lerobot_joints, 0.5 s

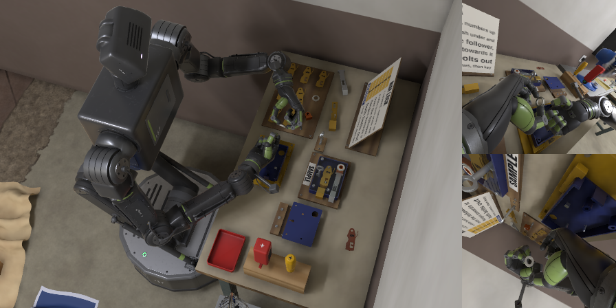R joints 15 9 -48 93 73 -38 123, 388 178 112, 17 91 39, 6 38 -92, 18, tips 17 24 106, 17 70 107, 6 44 74, -10 40 66, -22 39 60. L joints -2 21 16 105 86 -78 8, 397 192 122, -16 -89 -43, -98 18 1, 10, tips 18 -30 106, 18 -65 107, 6 -44 65, -10 -43 57, -22 -41 52. Torso joints 441. Base. Camera 669 -725 1755, -22 42 -88, 94 33 -7
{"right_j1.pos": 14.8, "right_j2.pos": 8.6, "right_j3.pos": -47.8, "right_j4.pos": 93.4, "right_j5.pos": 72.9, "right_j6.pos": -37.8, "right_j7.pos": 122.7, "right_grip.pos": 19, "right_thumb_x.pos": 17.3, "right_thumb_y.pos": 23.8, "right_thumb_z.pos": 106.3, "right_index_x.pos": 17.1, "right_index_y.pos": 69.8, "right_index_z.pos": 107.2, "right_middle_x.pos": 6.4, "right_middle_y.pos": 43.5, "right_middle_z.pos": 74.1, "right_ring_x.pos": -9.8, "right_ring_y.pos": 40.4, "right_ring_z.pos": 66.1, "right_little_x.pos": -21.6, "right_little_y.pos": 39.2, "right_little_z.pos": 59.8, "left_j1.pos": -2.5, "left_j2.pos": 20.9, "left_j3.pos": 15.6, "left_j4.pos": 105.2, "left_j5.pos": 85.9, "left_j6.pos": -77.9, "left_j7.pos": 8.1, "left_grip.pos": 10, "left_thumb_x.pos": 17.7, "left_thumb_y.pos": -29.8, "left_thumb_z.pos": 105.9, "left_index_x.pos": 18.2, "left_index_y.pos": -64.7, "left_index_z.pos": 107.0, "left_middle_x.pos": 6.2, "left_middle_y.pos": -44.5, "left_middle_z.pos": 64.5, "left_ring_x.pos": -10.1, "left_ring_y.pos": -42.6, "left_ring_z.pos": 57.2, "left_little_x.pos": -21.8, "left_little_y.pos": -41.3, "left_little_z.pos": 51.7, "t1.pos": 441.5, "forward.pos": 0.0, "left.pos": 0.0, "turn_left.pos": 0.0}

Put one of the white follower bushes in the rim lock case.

{"right_j1.pos": 16.8, "right_j2.pos": 5.2, "right_j3.pos": -48.2, "right_j4.pos": 92.1, "right_j5.pos": 69.9, "right_j6.pos": -38.1, "right_j7.pos": 125.8, "right_grip.pos": 18, "right_thumb_x.pos": 17.0, "right_thumb_y.pos": 23.9, "right_thumb_z.pos": 107.1, "right_index_x.pos": 17.0, "right_index_y.pos": 69.9, "right_index_z.pos": 107.3, "right_middle_x.pos": 6.5, "right_middle_y.pos": 43.5, "right_middle_z.pos": 74.2, "right_ring_x.pos": -9.9, "right_ring_y.pos": 40.3, "right_ring_z.pos": 65.3, "right_little_x.pos": -21.4, "right_little_y.pos": 39.2, "right_little_z.pos": 59.9, "left_j1.pos": -2.5, "left_j2.pos": 20.9, "left_j3.pos": 15.6, "left_j4.pos": 105.2, "left_j5.pos": 85.9, "left_j6.pos": -77.9, "left_j7.pos": 8.1, "left_grip.pos": 0, "left_thumb_x.pos": 17.5, "left_thumb_y.pos": -32.0, "left_thumb_z.pos": 105.1, "left_index_x.pos": 18.6, "left_index_y.pos": -61.7, "left_index_z.pos": 105.8, "left_middle_x.pos": 6.2, "left_middle_y.pos": -44.5, "left_middle_z.pos": 64.5, "left_ring_x.pos": -10.2, "left_ring_y.pos": -42.8, "left_ring_z.pos": 57.2, "left_little_x.pos": -21.5, "left_little_y.pos": -41.3, "left_little_z.pos": 51.7, "t1.pos": 441.5, "forward.pos": 0.2, "left.pos": -0.1, "turn_left.pos": 0.0}
